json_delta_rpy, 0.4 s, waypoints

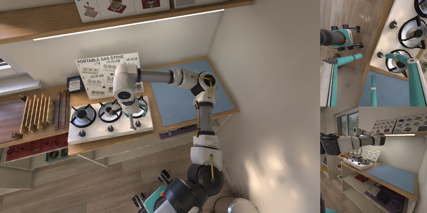R 475 -158 1028, 0 0 -100, 80 -61 0, 83, tips 0 -48 200, 41 24 200, -42 24 199. Base. Head -39 60. Camera 131 -50 1768, 38 -31 -87, -63 -77 0

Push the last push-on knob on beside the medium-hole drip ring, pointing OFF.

{"done": true}
